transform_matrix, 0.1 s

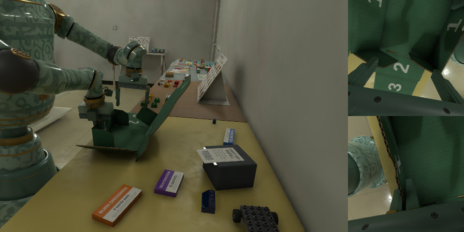R 382 -46 807, 4 13 -99, 100 0 4, 3. L 461 104 883, -7 0 -100, -99 -10 7, 105. Base. Camera 717 -823 1176, -8 94 -33, 99 10 5
right matrix: -0.010 0.999 0.038 0.382 0.991 0.005 0.134 -0.046 0.134 0.039 -0.990 0.807; gripper: 0.003
left matrix: 0.099 -0.993 -0.069 0.461 -0.995 -0.100 0.005 0.104 -0.012 0.069 -0.998 0.883; gripper: 0.105
base: 0.000 0.000 0.000

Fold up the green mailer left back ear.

right matrix: 0.007 0.999 0.039 0.384 0.991 -0.011 0.130 -0.046 0.130 0.037 -0.991 0.802; gripper: 0.000
left matrix: 0.107 -0.989 -0.103 0.449 -0.994 -0.108 -0.001 0.104 -0.011 0.103 -0.995 0.872
